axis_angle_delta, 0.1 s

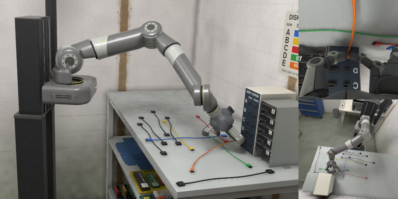R 816 -143 45, 64 20 -74, -30 95 0, 4, tips 0 -15 157, 30 124 157, 0 12 159, -30 121 160. Base. Camera 432 -1663 613, 0 97 -26, 100 2 5

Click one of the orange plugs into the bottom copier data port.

position: 0.0 0.0 -0.1; gripper: 0.6; thumb: 0.0 -0.1 0.1; index: 0.0 0.1 -0.1; middle: 0.0 0.1 0.1; ring: 0.0 0.3 -0.3
